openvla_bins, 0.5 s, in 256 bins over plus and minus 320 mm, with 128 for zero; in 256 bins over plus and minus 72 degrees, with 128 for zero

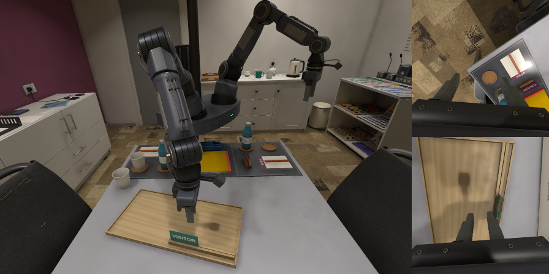R -44 236 588, 3 89 46, -10 46 -88, 24. L 495 -196 929, 3 89 46, -64 37 -67, 76. Base. Camera 581, -3 -89 -46

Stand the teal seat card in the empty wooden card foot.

119 138 118 128 140 134 56 128 128 128 128 128 128 176 128 128 128
